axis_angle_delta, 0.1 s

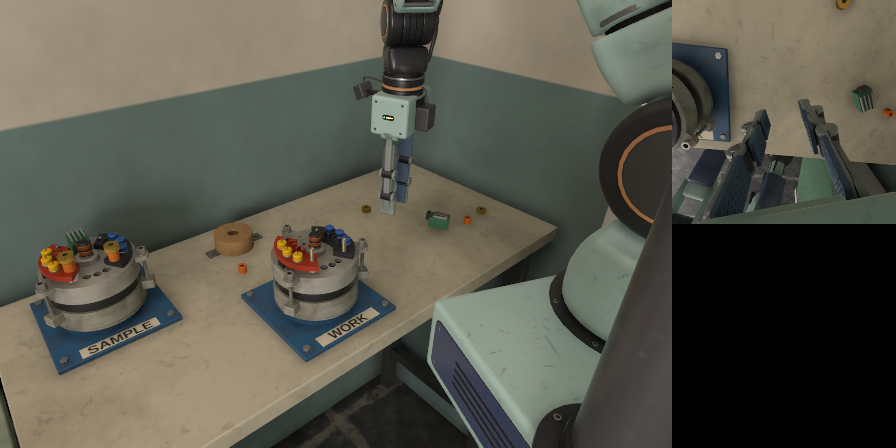R 476 36 122, 0 0 -100, 68 -73 -1, 40. Base. Camera -203 349 513, 82 -25 -52, -29 -96 0

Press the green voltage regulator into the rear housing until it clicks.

position: 2.0 -5.2 -2.0; rotation: -0.16 -0.04 0.99 3.0
base: 0.0 0.0 0.0
